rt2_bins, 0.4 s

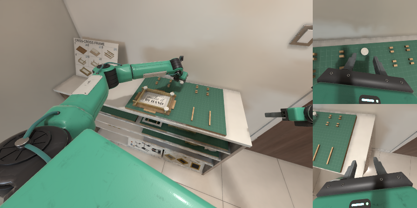R 655 -286 965, 50 29 -82, 51 -86 0, 52. L 818 215 883, 61 -6 -79, -9 -100 0, 52. Base. Camera 125 38 1377, 59 33 -74, 48 -88 0

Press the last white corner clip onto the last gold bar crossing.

0 128 128 128 128 128 128 135 145 127 111 128 128 128 135 128 128 128
